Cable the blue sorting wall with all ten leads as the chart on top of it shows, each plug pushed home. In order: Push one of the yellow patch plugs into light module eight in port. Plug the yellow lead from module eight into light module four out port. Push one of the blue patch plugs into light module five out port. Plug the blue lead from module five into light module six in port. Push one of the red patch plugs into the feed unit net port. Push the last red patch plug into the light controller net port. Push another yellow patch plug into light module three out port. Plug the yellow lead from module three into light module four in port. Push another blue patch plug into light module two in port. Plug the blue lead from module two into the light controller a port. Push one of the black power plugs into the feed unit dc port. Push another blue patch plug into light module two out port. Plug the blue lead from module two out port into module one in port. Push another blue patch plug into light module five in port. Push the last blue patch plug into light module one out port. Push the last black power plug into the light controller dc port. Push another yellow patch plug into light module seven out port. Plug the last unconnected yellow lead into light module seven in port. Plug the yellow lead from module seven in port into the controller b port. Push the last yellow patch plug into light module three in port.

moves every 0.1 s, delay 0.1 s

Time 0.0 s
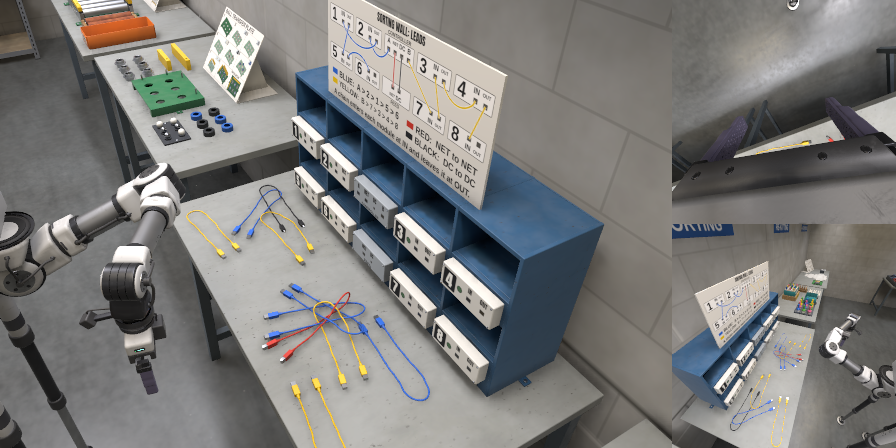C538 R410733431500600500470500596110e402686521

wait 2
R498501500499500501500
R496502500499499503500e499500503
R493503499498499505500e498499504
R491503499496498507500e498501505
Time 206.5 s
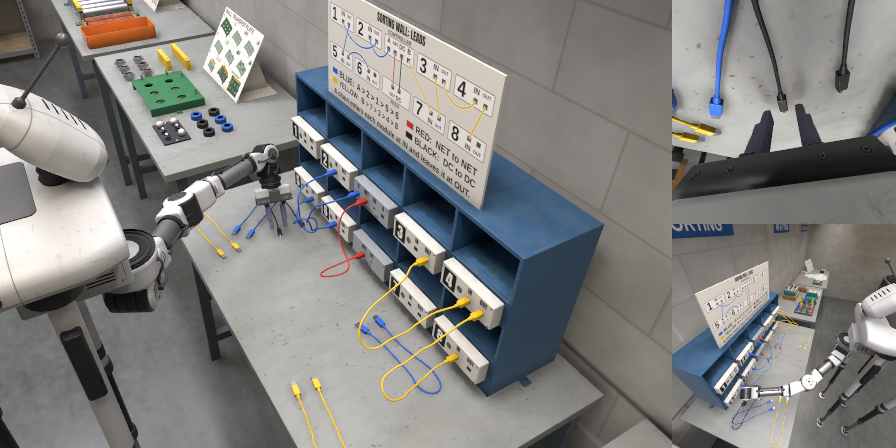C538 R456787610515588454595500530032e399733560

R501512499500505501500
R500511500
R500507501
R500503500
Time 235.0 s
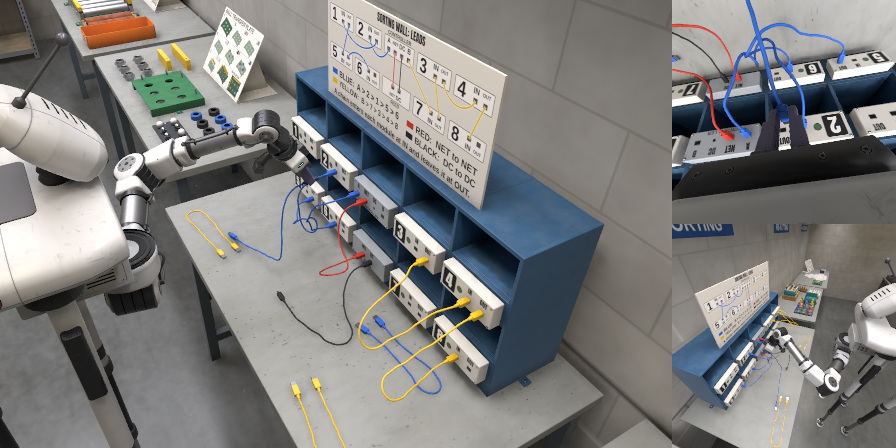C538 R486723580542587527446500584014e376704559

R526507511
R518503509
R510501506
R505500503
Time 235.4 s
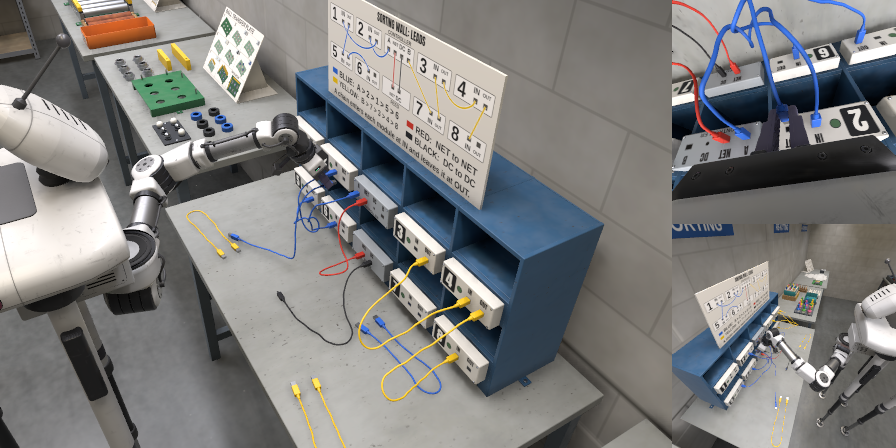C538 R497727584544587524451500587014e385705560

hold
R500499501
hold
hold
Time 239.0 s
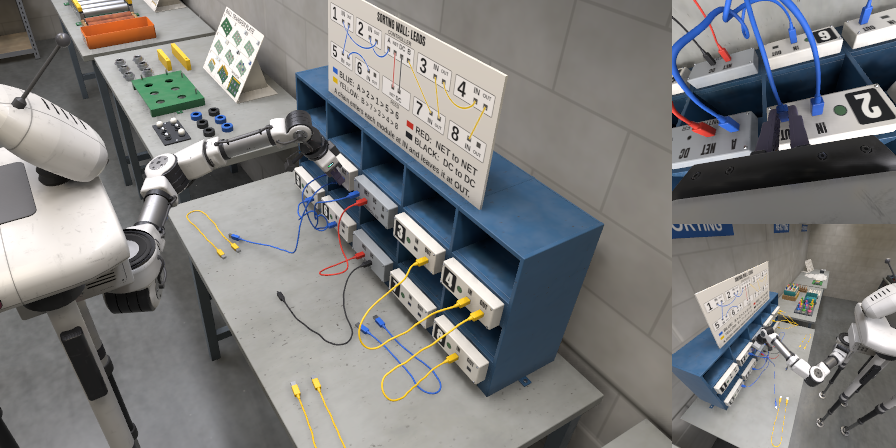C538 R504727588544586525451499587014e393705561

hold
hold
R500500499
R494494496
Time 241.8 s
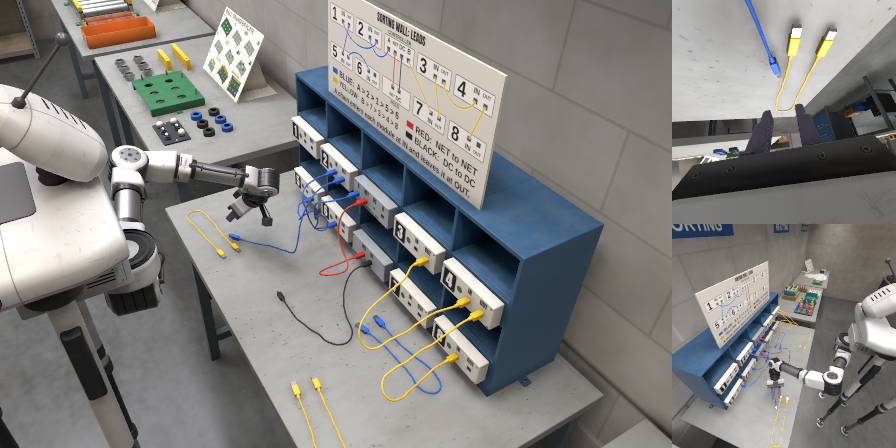C538 R423770601445576535446500416032e372697557

R501525502500496500500e506517504
R501514501500498500500e504509502
R501507500
hold
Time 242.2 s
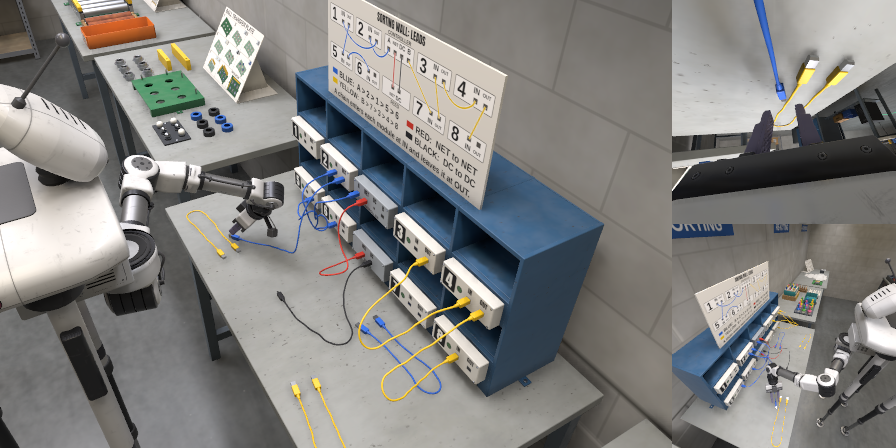C538 R423782602443576531452500412032e376705559

R500501500
hold
hold
hold
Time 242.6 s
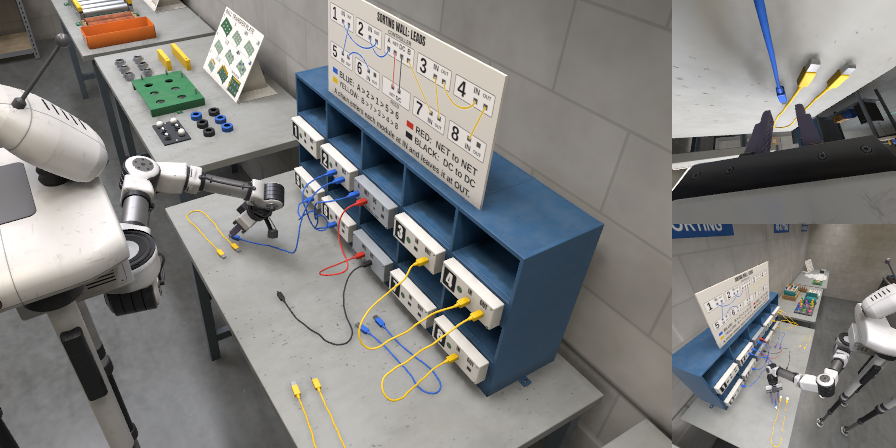C538 R423782602443576531452500412032e376705559

R500499500500500500493
hold
hold
hold
hold
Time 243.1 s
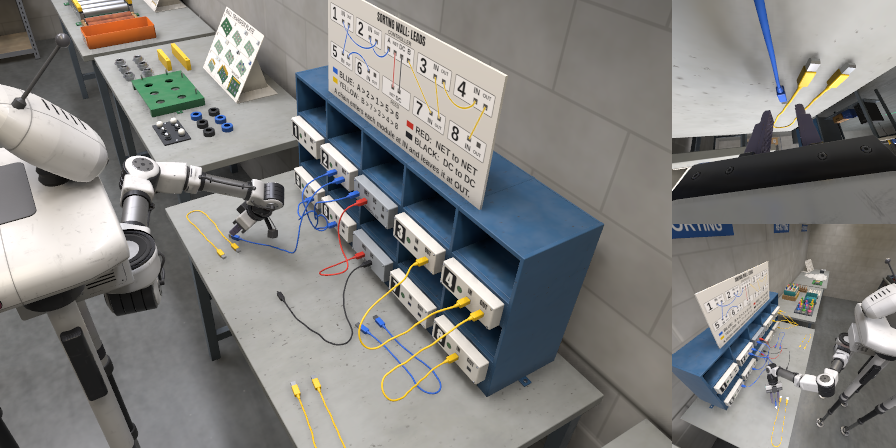C538 R423782602443576531452500412026e376705559

hold
R499503501
R498511503500501499500
R497517505500502499500
R497517504500502499500
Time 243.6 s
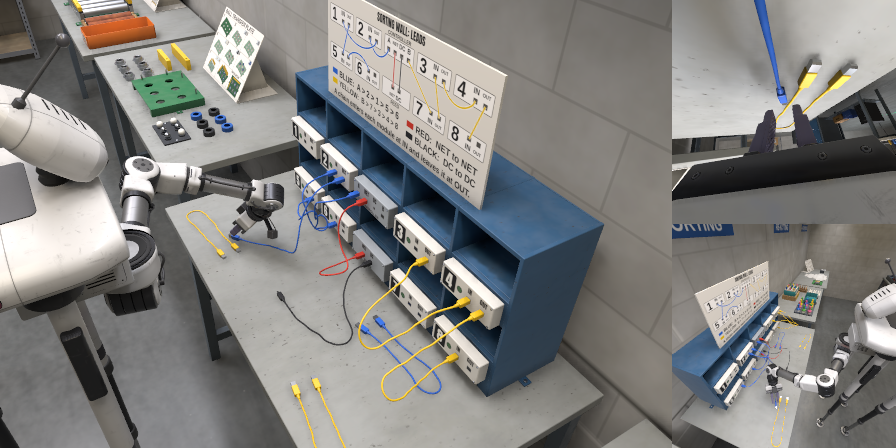C538 R423784602443576531452500412025e376706559

R498514503
R499513501
R499511500500500500494
R499506498
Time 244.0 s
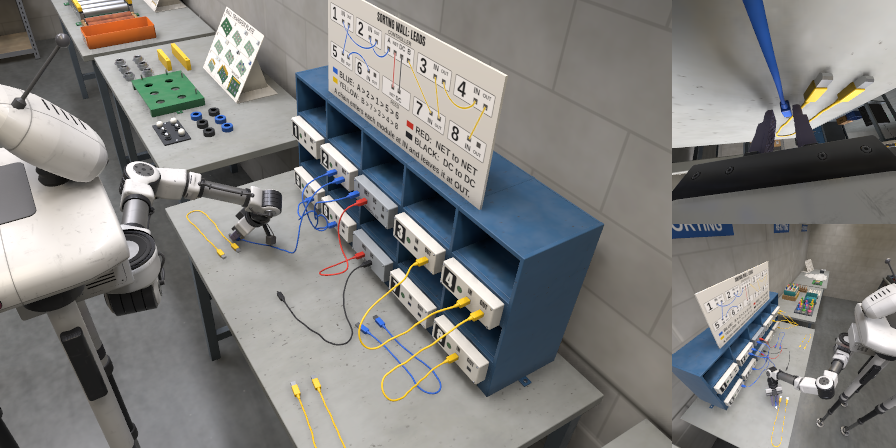C538 R422790603444577532451500413025e375710559

R498502497500500500475
hold
hold
hold
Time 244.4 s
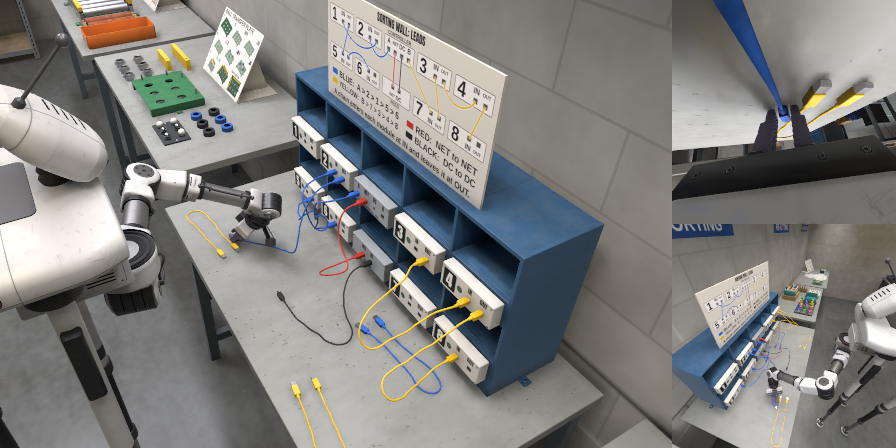C538 R422791602444577532451500413012e375711559

hold
hold
R500492501e499490499
R500480501500501499500
R501464502498504500500
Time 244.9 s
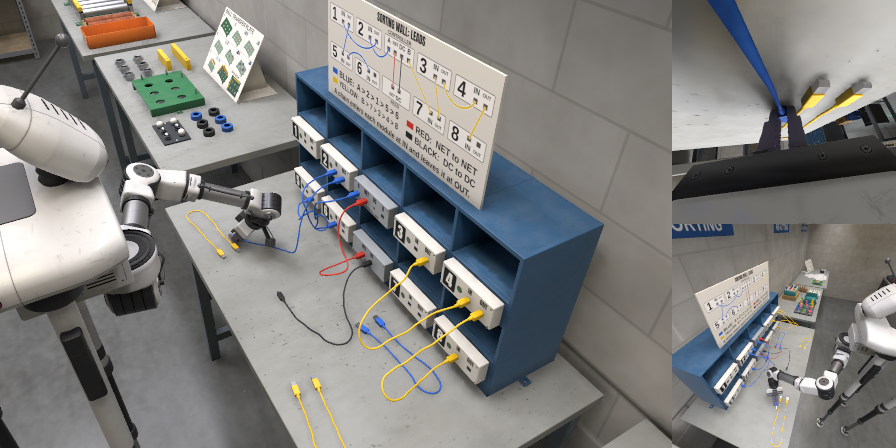C538 R422790602444577532451500413011e375710559

R503456502495508500500
R505452505492515501500e492469493
R506452507489520502500e493468492
R507452508487523504500e496470492
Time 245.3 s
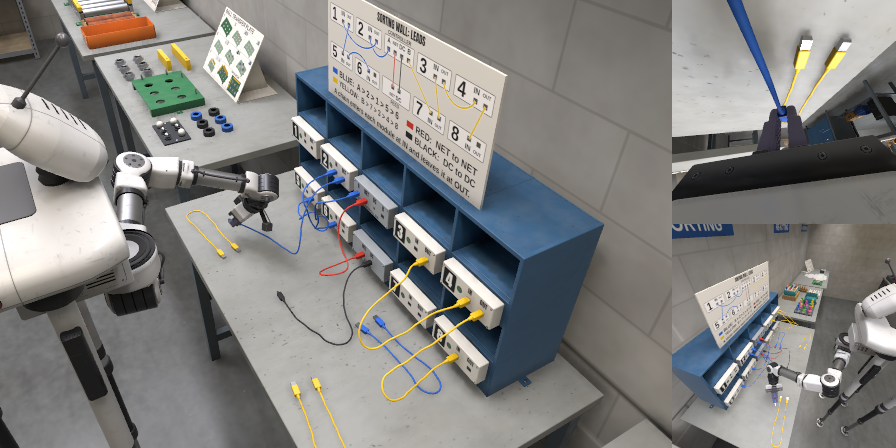C538 R423774604448579533441495419011e371700557

R508453508487523505500e499473492
R508455509488523507500e502476493
R508456509488524508500e506477494
R510462509489524510500e510479495
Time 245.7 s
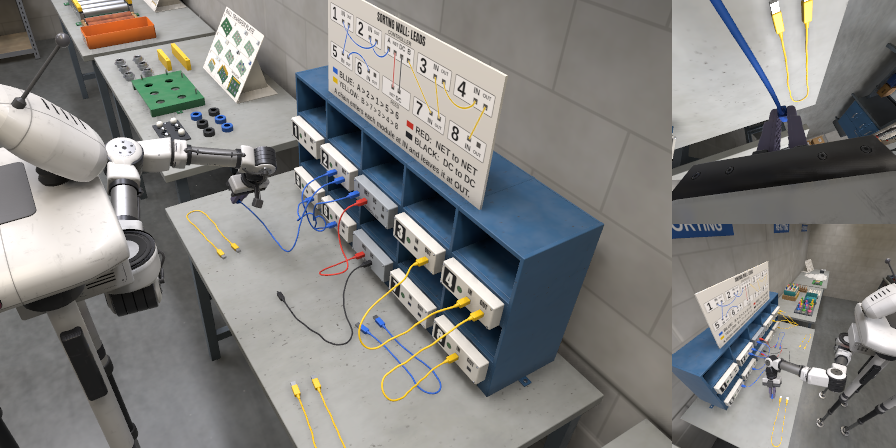C538 R426755607453581535420478444011e371688554

R510468509490523512500
R512475510491523515500
R513479511493523516500
R514483511495523517500
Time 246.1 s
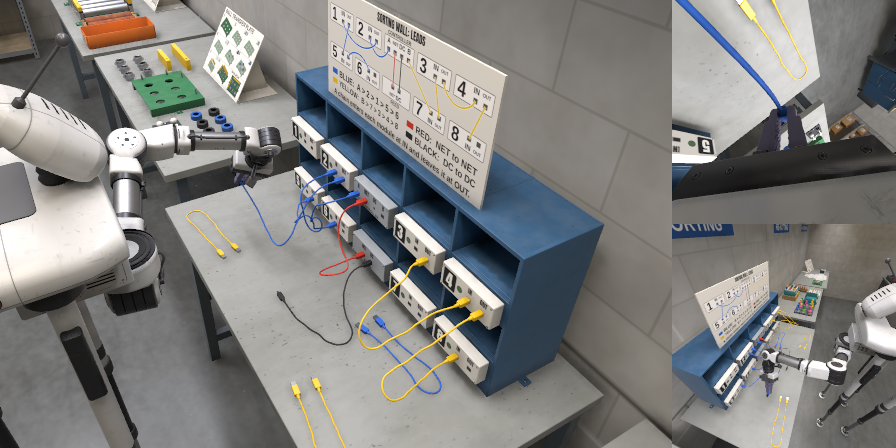C538 R430742611452579538412458477011e376681552

R513483511496523518500
R513484511498524519500
R514484511500524519500e510497500
R514484510503525519500e503503502
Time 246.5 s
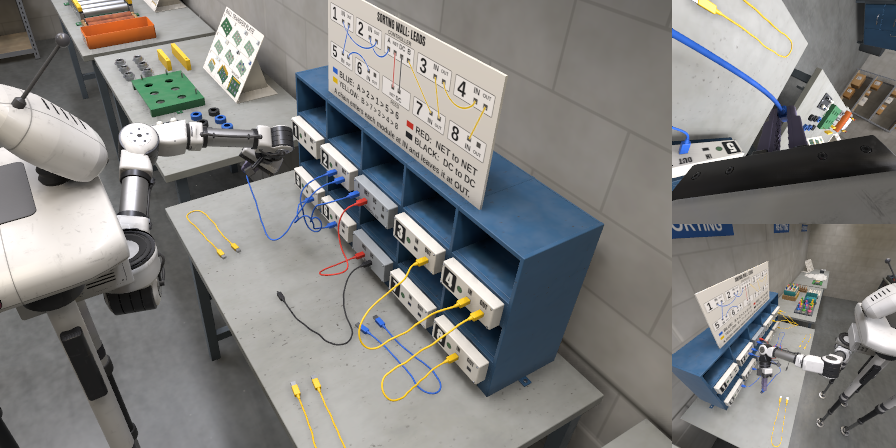C538 R435735615448569549423437507011e383678552

R514484510504525518500e498503501
R513486511506525518500e495504501
R514487512508526517500e489510503
R515491512511527516500e484514504
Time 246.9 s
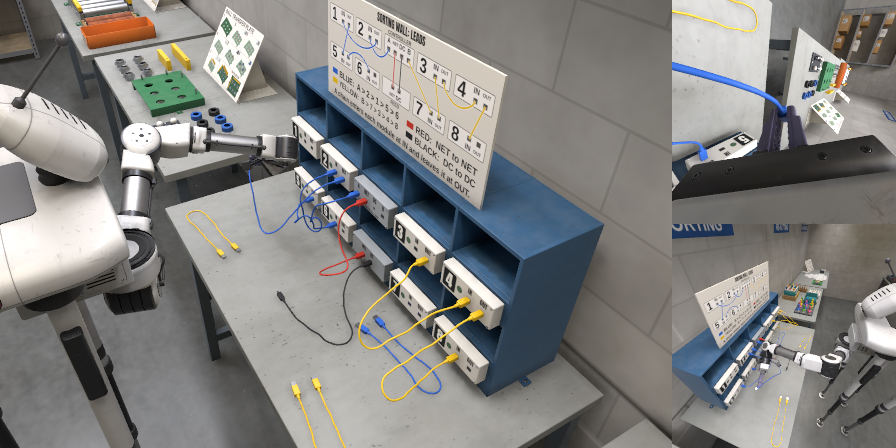C538 R441728619453553570448419526011e384679553

R515495512512527515500e479519504
R516498511514527514500e476523504
R517500512515528512500e474520501
R517501513517528510500e470520499
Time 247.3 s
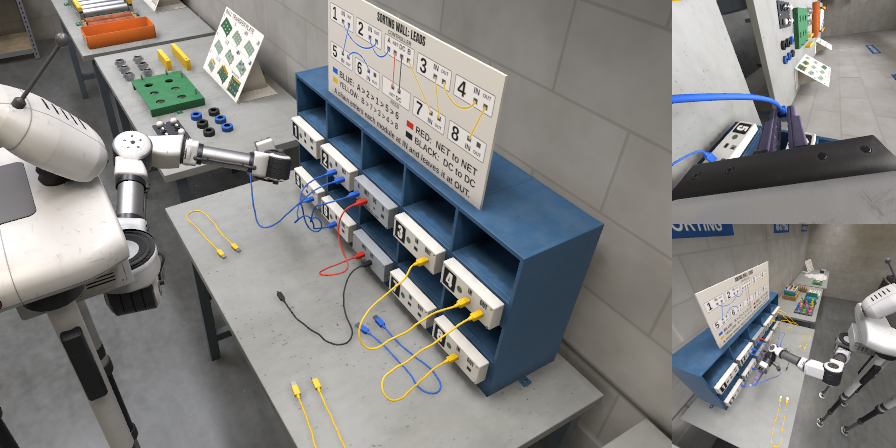C538 R447726624474532591477406527011e376686554

R517501513517528509500e471516497
R520501514516526506500e479512497
R524501515514522504500e490508499
R528501516510515502500e505509504
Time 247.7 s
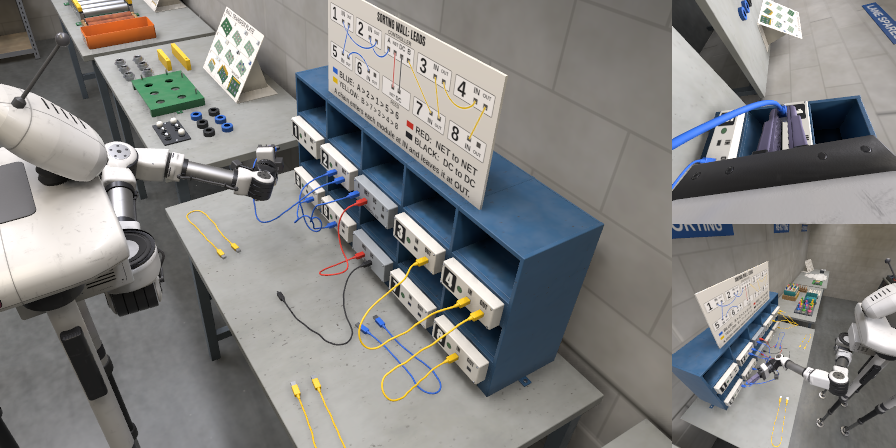C538 R455726629508509599497400509011e366692554

R529501517505509501500e515508507
R524500514502504500500
R517500510
R510500506
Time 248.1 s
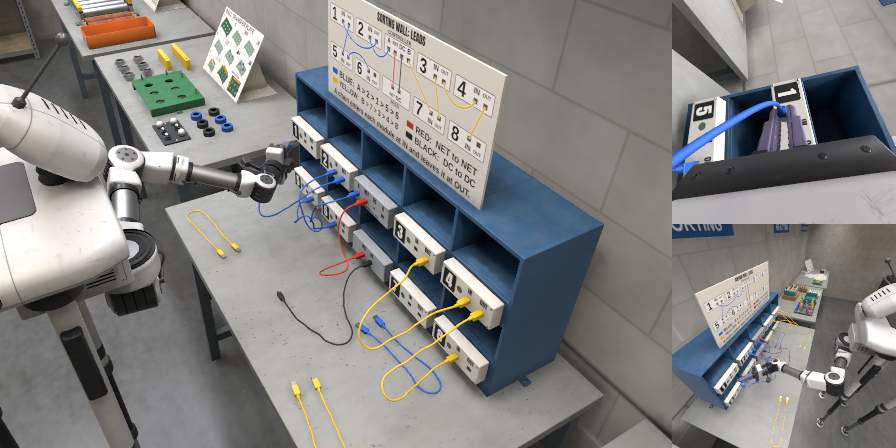C538 R465727635522500597499400500011e370696556

R505500503
R502500501
hold
hold
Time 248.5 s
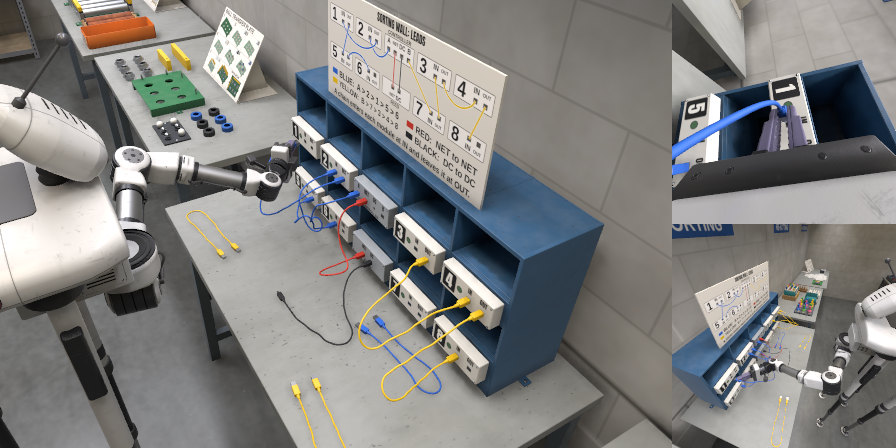C538 R468727637523500597499400500011e373697557

hold
R505500502500502501500
R510500504500503501500
R511500505
R508500504
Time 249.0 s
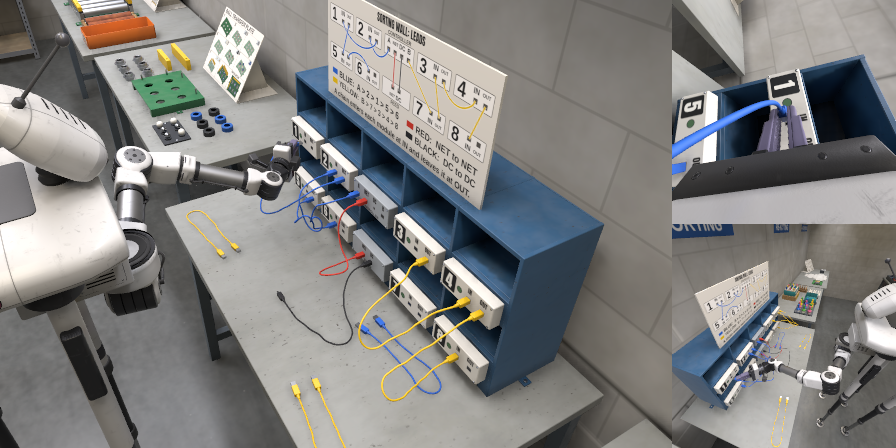C538 R471727638525500597500400500011e373697557

R506500504
R506500503
R506500504
R507500504
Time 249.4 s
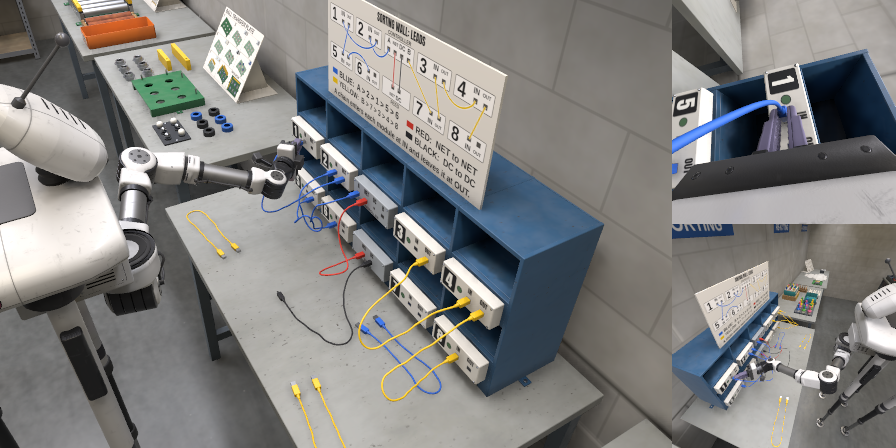C538 R473727639525500597500400500011e376698558

R509500506500501500500e509498501
R510500507
R510500508500502500500
R510500508
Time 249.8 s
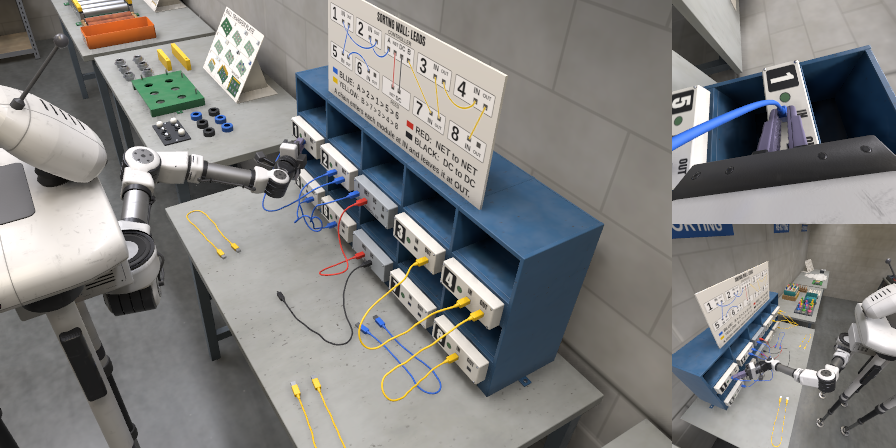C538 R475727641525500597500400500011e379698558

R510500508
R511500508
hold
R510500508
R507500506
R504500504
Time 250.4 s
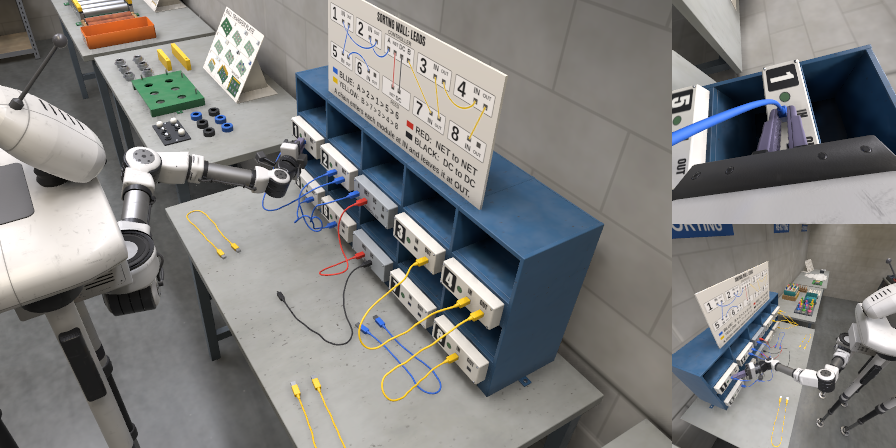C538 R475727641525500597500400500011e379698558

R501500501500501501500
R499500500
R499500499500500500500
R499500499500500500500
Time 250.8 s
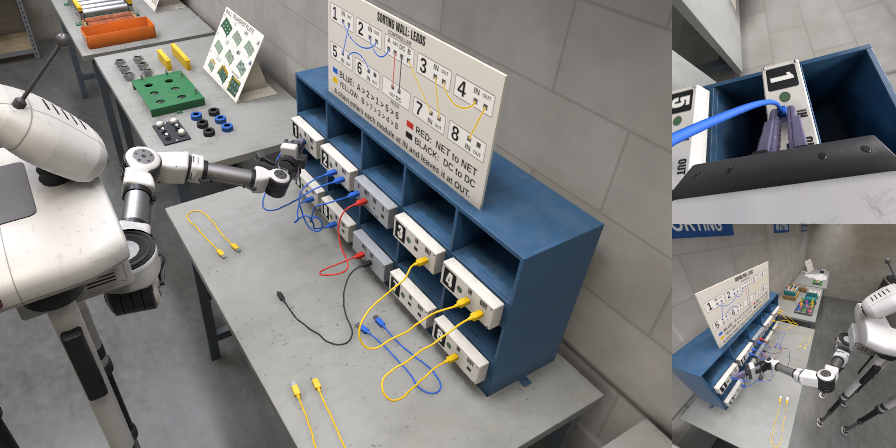C538 R475727641525500597500400500011e378698558

hold
hold
R499500499500500500517
hold
hold
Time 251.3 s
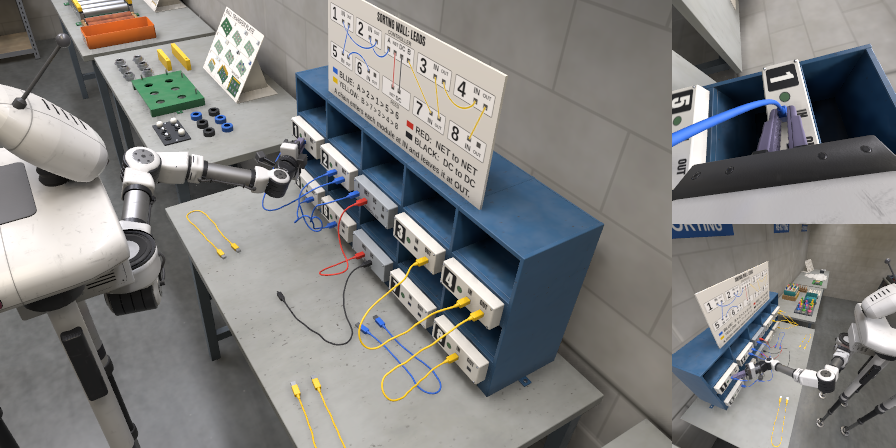C538 R475727641525500597500400500011e378698558

hold
hold
hold
R499500495
R497499485
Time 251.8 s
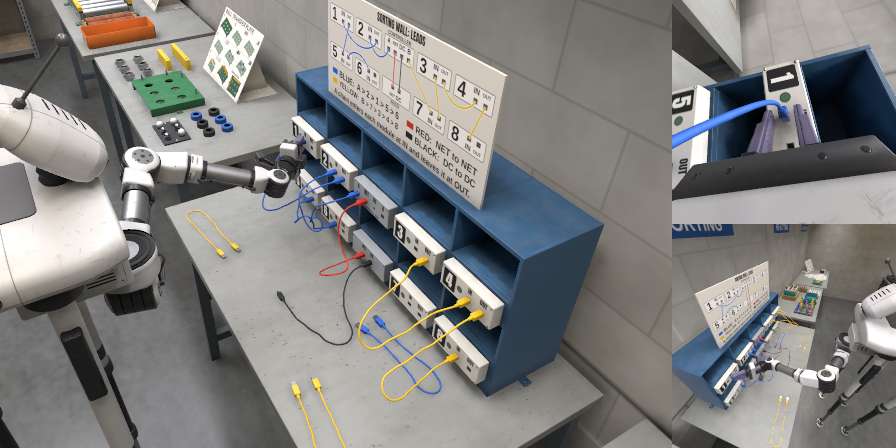C538 R475727640525500597500400500028e378698558

R489495475e486489495
R478489470e475482490
R469482466496496499504e471475486
R467479460489490498500e474482487
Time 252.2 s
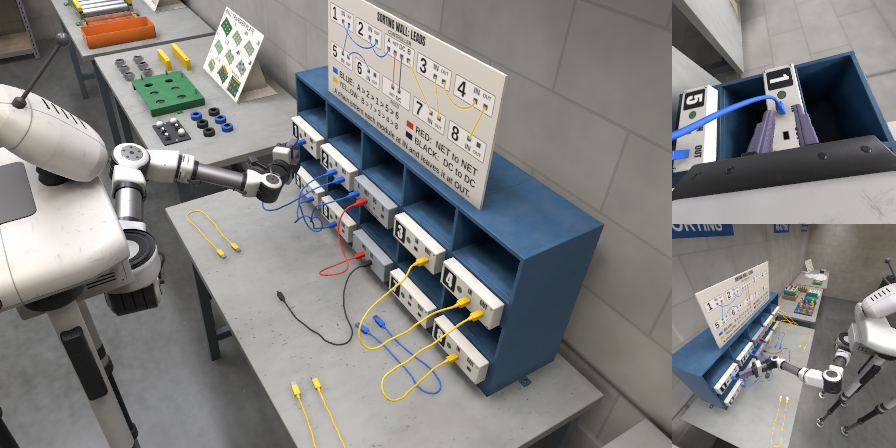C538 R469724630525500597500400500028e372694556

R474479456482485496500e485489492
R482483456476481493500e501493498
R489486457474479491500
R493487457474479489500
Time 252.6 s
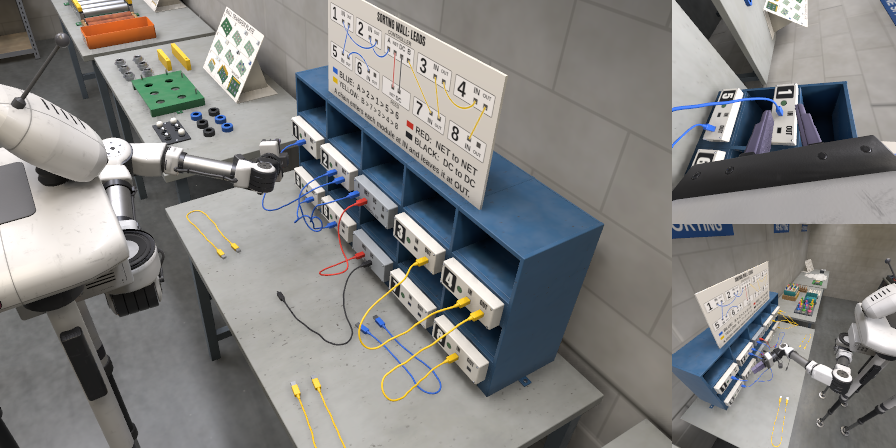C538 R459716613505524597490404525032e366689552

R495489457475480487500e521492503
R499491457476480485500e523493503
R504494455478479484500e525492503
R509498454480479484500e526489501
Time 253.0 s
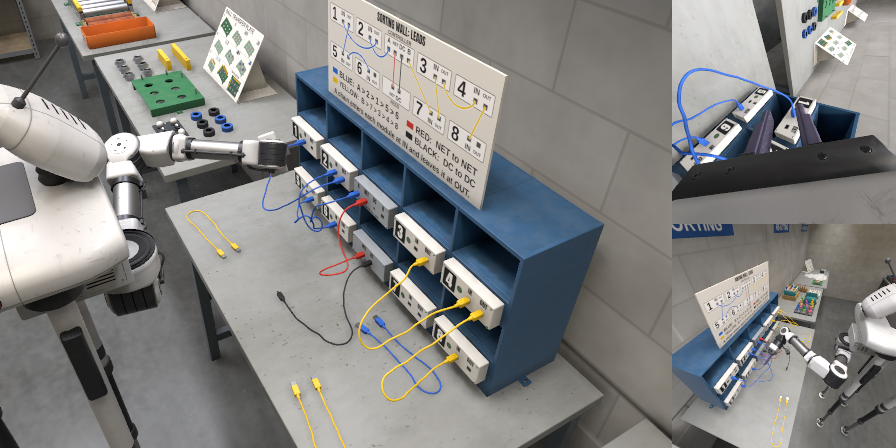C538 R458712596488555582463420548032e373686554

R514501454482480483500e524486499
R517502453484480481500e520483496
R518503453486480480500e517490498
R518504453488481479500e512492498
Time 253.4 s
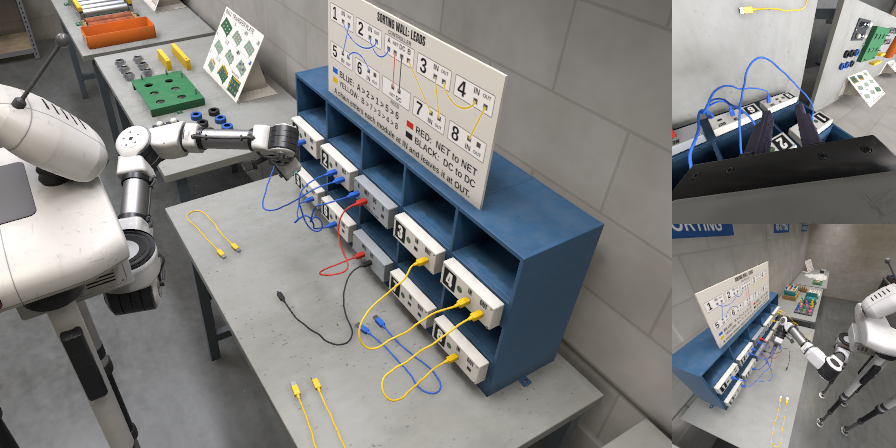C538 R463712577484576563433445550032e383681553

R519505453490481479500e509491497
R520505452493481479500e510493498
R524509450495481480500e519500501
R531515450497480482500e532502502
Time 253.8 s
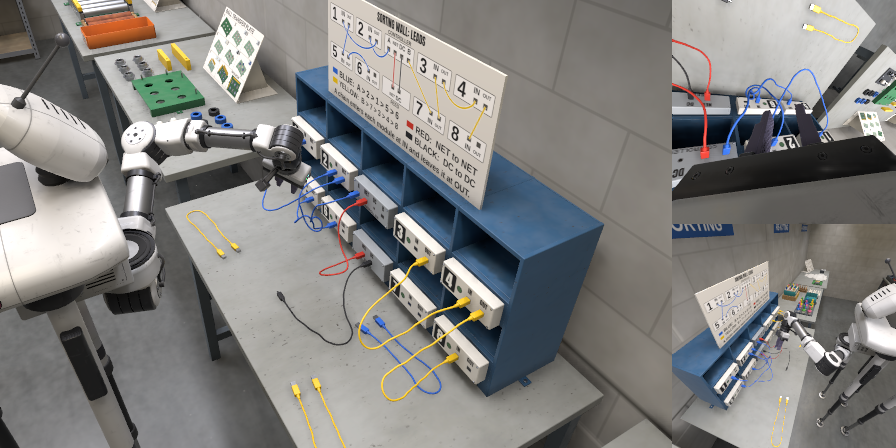C538 R471714558494586551410474533032e387677552

R537521451499478486500e546499499
R541525453500478490500e558498494
R543527455500478492500e564501490
R544528457500478494500e566504486
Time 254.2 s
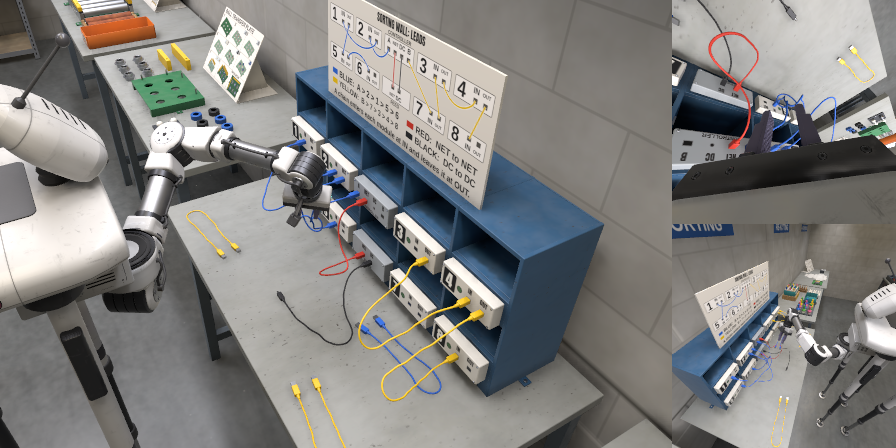C538 R486723539495587548401491505032e404677552

R541533460501479495500
R537540465501481496500
R529548473501485497500
R519555483500489498500e533526493
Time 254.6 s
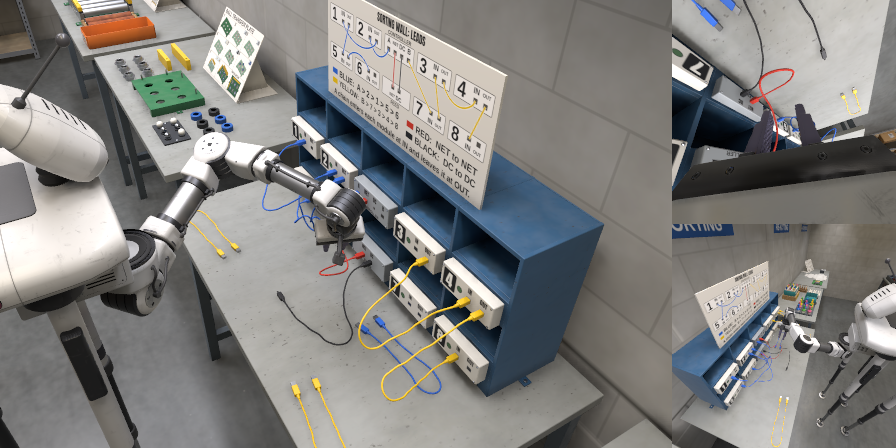C538 R502737524487587547403498477032e430681546

R511559491500492498500e522528498
R507560495500494499500e517527499
R506560496500495499500e517519495
R506558496500495500500e518519493
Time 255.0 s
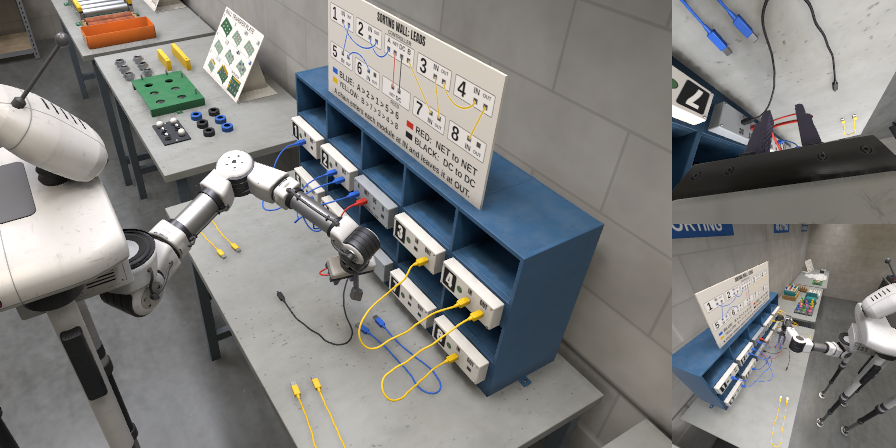C538 R506761520483587546406499466032e442692544

R510550492500494500500e520521491
R515538486499493500500
R521525480499492499500
R524516476500492499500
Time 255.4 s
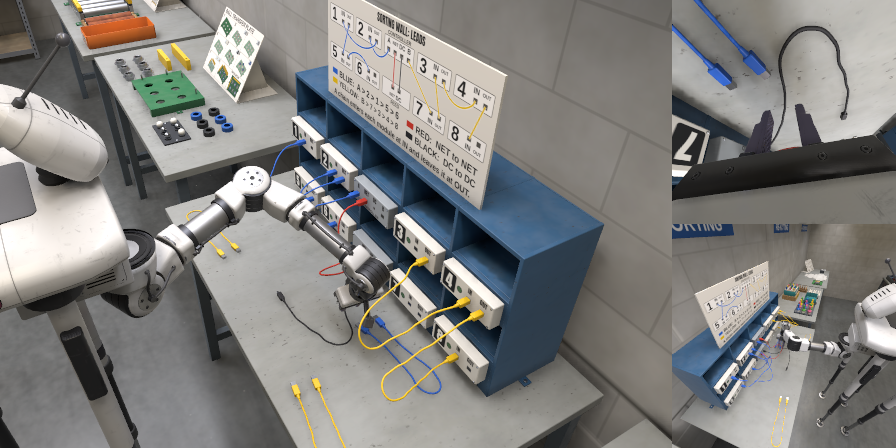C538 R511779516479587544409499458032e450700540

R523510477500493499500
R519506482500494500500
R512503489500496500500e512503487
R506502494500498500500
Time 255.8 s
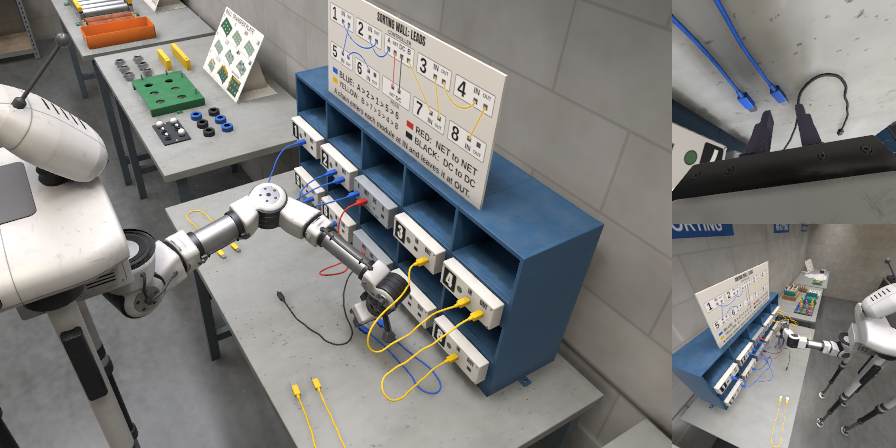C538 R519783508475587542414499449032e460707532

hold
R501500499
hold
hold
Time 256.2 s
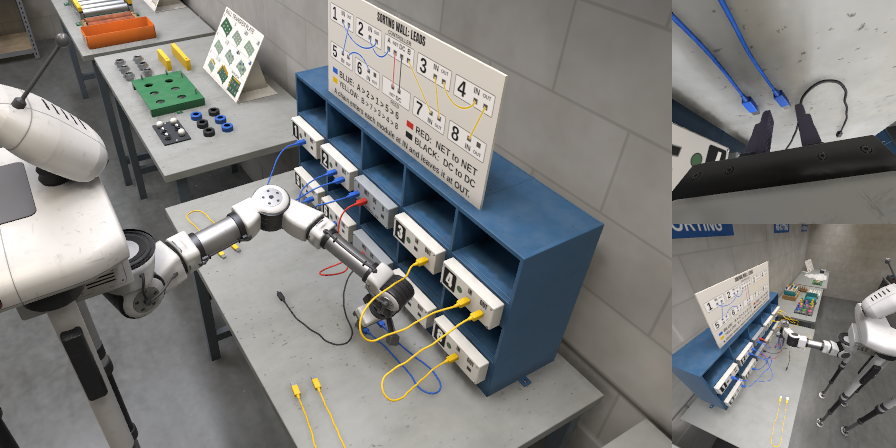C538 R521783506474587541414499448032e462707529

hold
hold
hold
R500501501
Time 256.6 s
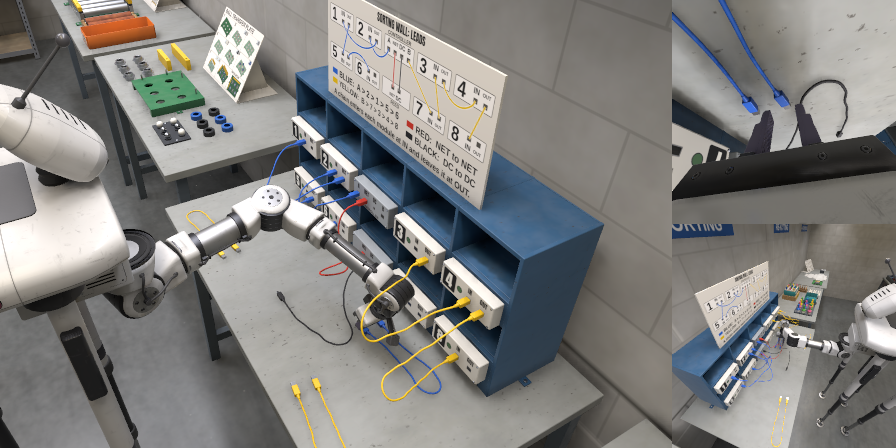C538 R521783506475587541414499448032e462707529

R499507503501498500500
R498514505502497501500
R498516505
R498514504501499500500
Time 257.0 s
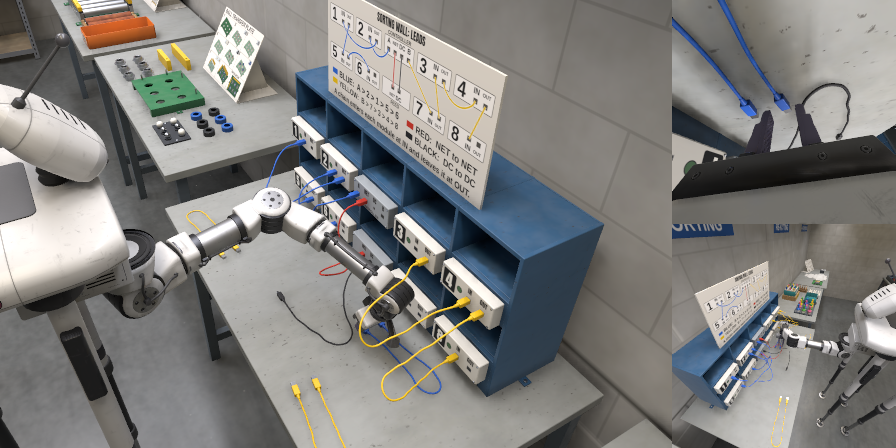C538 R520787508473587542416500446032e463709529

R499512502
R499511500
R500507499
hold
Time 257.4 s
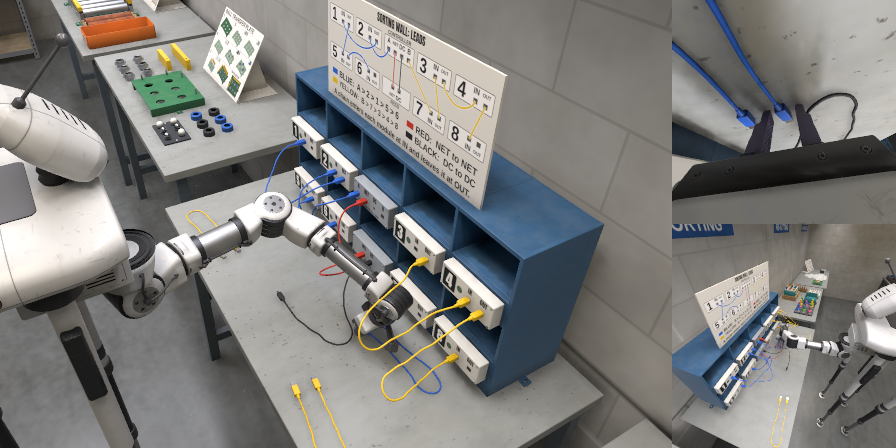C538 R520791508473586542416500446032e463712529

R501502500500500500468
hold
hold
hold
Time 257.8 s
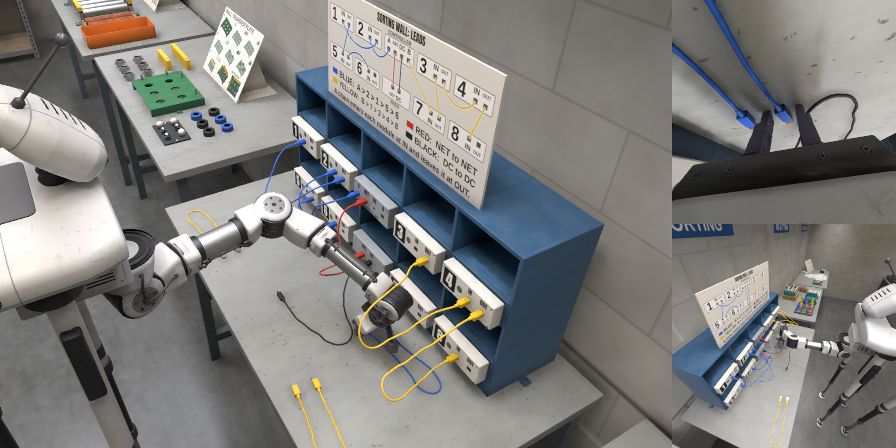C538 R520791508473586543416500445031e463712529

hold
hold
hold
hold
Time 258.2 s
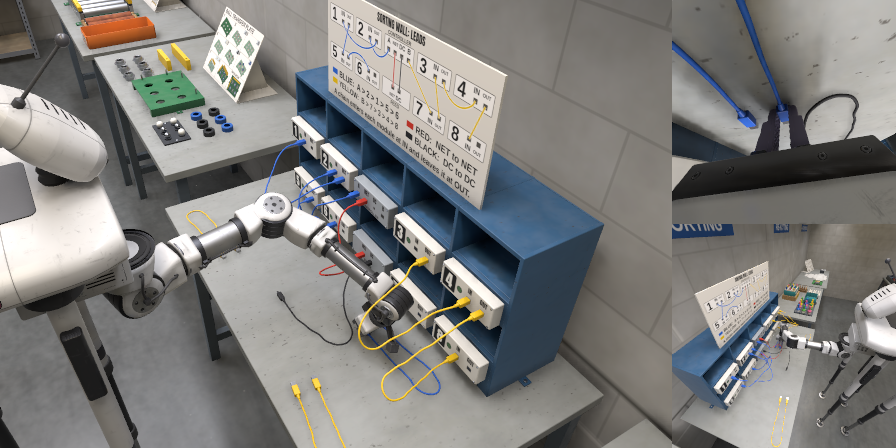C538 R520791508473586543416500445014e463713529

hold
hold
R499500500
R498492502
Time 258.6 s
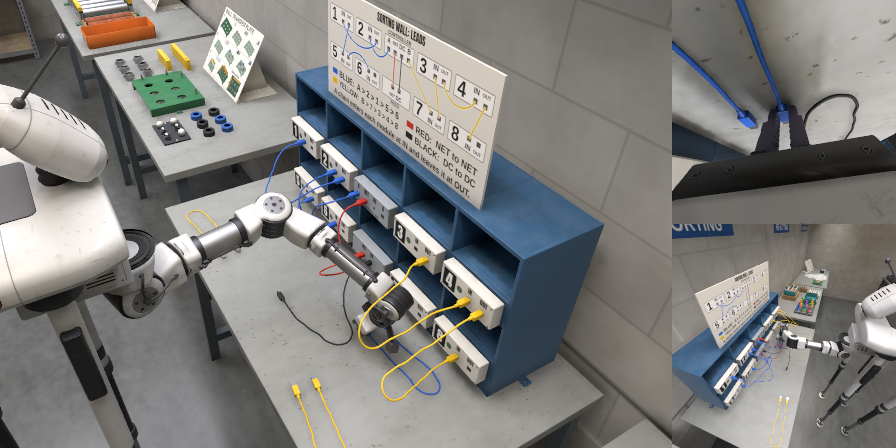C538 R520791508473586543416500446014e463712529

R495482505500501500500e494486506
R488475511499504500500e485478514
R479476517499508500500
R473481522499512499500
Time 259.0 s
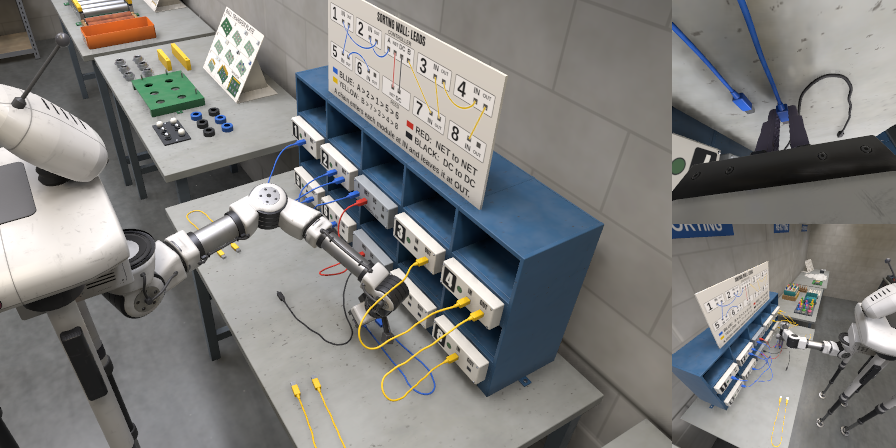C538 R517784511475587543414500449014e460708532

R471485523499513499500
R476489519499511500500
R484493513499508500500
R492497507e489491506
